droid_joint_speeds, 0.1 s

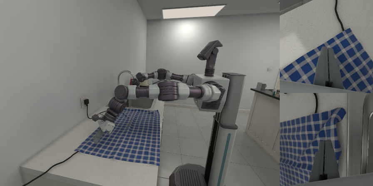R joints 101 15 -113 53 -41 26 -44, 752 -56 980, 35 47 -81, 21 -88 -42, 0. L joints 102 41 -116 48 -60 -10 -38, 712 544 970, 43 40 -81, 69 -72 0, 0. Torso joints 692. Camera 367 1038 1387, 20 -94 -26, -98 -21 1

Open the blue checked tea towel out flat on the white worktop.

[0.00, 0.01, 0.01, 0.04, 0.00, -0.03, 0.01, 1.00, 0.00, 0.00, 0.00, 0.01, 0.00, 0.00, 0.00, 1.00, 0.000]
